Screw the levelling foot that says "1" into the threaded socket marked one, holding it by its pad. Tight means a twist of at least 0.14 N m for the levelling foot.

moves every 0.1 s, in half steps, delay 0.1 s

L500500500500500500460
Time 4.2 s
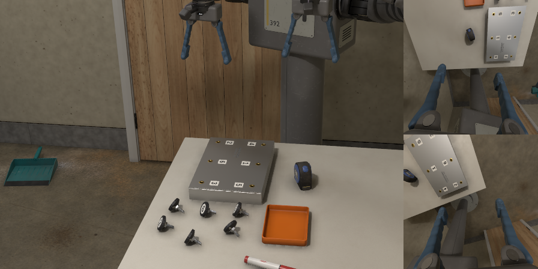C527 R496677712500600500410500543124e439628771 L567664672500600500409500542124e642623645

L494504494502494499460
L486508485502482496460
L471518466505462492500
L452530447507440489460
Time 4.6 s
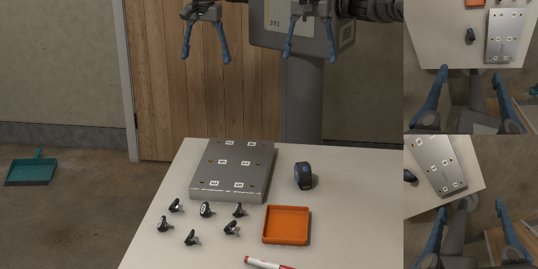C527 R496677712500600500410500543124e439628771 L566665671501600501407501537103e641623644

L436540431511422487460
L426548421512408486460
L420552415513402487460
L419554413516398488460
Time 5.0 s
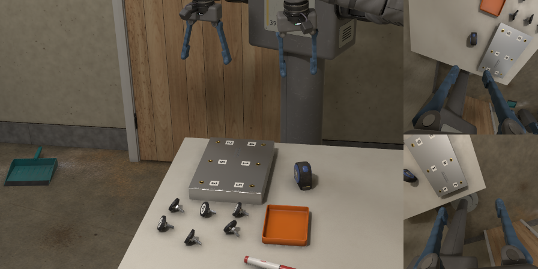C527 R496677712500600500410500543124e439628771 L556671660507599509400507496049e633626642

L418556411518398492479
L415560411519398493500e441568491
L415562411520398498500e445574493
L412564410519398501500e449578495
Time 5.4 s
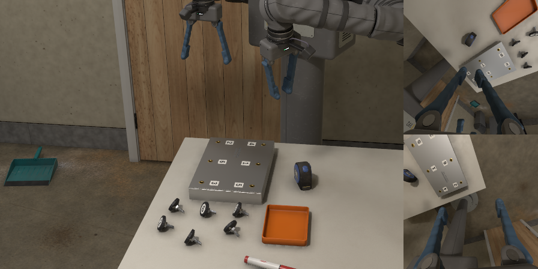C527 R496677712500600500410500543124e439628771 L542679646503597523418516445022e622633640

L414564409520396502500e455580499
L411566408519396505500
L411568408519396509500
L410570407517396513500
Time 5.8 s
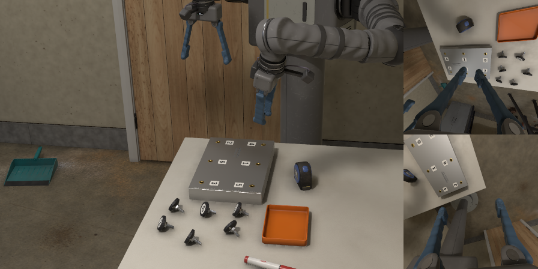C527 R496677712500600500410500543124e439628771 L528690632487594532459524412022e614645640

L412572406515396514500
L411572404515396517500
L411574404511396519500
L410576402510396522500e479596527
